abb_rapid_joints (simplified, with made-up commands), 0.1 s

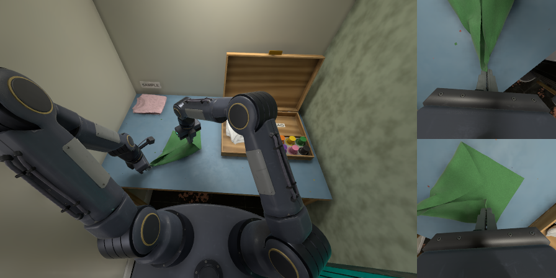R joints -36 68 3 68 -22 59 11, 480 139 55, 0 0 -100, 64 -77 0, 2. L joints 7 22 -22 130 -6 19 -71, 326 312 37, 9 -11 -99, -74 -67 0, 2. Torso joints 465. Base. Head 5 55. Camera 44 8 708, 57 5 -82, 9 -100 0
T_ROB_R: MoveAbsJ [-36.4,67.7,3.0,68.1,-21.6,58.8,11.5], v10, fine, tool0;
T_ROB_R: g_MoveTo 1.8;
T_ROB_L: MoveAbsJ [7.4,21.5,-22.3,129.6,-5.7,19.1,-71.0], v10, fine, tool0;
T_ROB_L: g_MoveTo 1.6;
Set_torso [465.3];
Set_base [0.0,0.0,0.0];
Set_head [5.1,55.1];

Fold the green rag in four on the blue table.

T_ROB_R: MoveAbsJ [-36.6,65.9,3.0,69.6,-21.5,59.2,11.7], v100, fine, tool0;
T_ROB_R: g_MoveTo 0.0;
T_ROB_L: g_MoveTo 1.1;
Set_head [4.9,55.1];
